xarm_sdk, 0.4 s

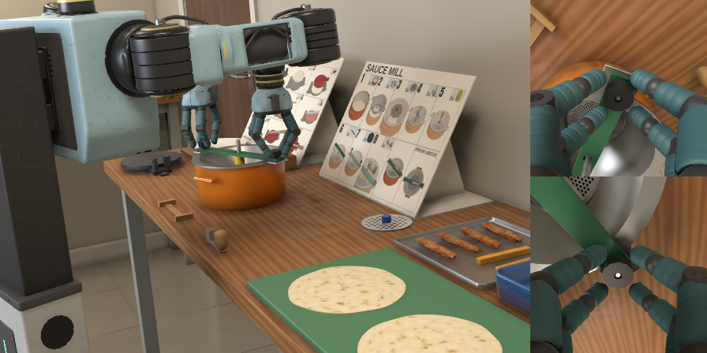R 471 24 128, 0 0 -100, 88 -47 0, 18, tips 19 -17 131, 19 17 131, -19 17 131, -19 -17 131. L 436 246 130, 0 0 -100, 87 49 0, 19, tips 19 17 131, 19 -17 131, -19 -17 131, -19 17 131. Base. Camera -517 -1231 490, 59 77 -25, 78 -62 -8
right.set_servo_cartesian([471.4, 24.2, 128.5, -179.9, -0.1, 61.7])
right.set_gripper_position(138)
right.move_thumb(19.0, -17.2, 131.4)
right.move_index(18.6, 17.2, 131.0)
right.move_middle(-18.6, 17.1, 130.7)
right.move_ring(-18.6, -17.4, 131.2)
left.set_servo_cartesian([435.8, 246.1, 129.6, -179.9, 0.2, 119.7])
left.set_gripper_position(141)
left.move_thumb(18.6, 17.3, 131.1)
left.move_index(18.6, -17.4, 131.1)
left.move_middle(-18.6, -17.3, 131.1)
left.move_ring(-18.6, 17.4, 131.2)
base.move(0.0, 0.0, 0.0)

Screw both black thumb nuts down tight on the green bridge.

right.set_servo_cartesian([471.1, 24.4, 128.5, -180.0, -0.2, 120.1])
right.set_gripper_position(141)
right.move_thumb(19.0, -17.4, 131.5)
right.move_index(18.6, 17.8, 131.1)
right.move_middle(-18.6, 18.0, 131.3)
right.move_ring(-18.6, -17.8, 131.3)
left.set_servo_cartesian([435.9, 246.4, 129.6, -179.9, 0.1, 178.6])
left.set_gripper_position(139)
left.move_thumb(18.5, 17.1, 131.0)
left.move_index(18.6, -17.8, 130.8)
left.move_middle(-18.6, -18.0, 130.6)
left.move_ring(-18.6, 17.7, 130.5)
base.move(-0.1, -0.2, 0.0)
